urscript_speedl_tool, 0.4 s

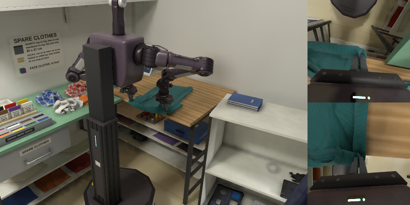R 99 809 1582, 14 96 24, 87 0 -49, 4. L -152 809 1725, 13 96 24, -87 0 49, 4. Base. Camera 1661, 1 43 90, 100 -2 0

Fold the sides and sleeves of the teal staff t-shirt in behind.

speedl(in_tool([0.005, -0.001, 0.002, 0.00, 0.00, 0.00]), a=5) # right
rq_move(240) # right
speedl(in_tool([-0.004, -0.002, 0.002, 0.00, 0.00, 0.00]), a=5) # left
rq_move(255) # left
set_base([0.000, 0.000, 0.000])
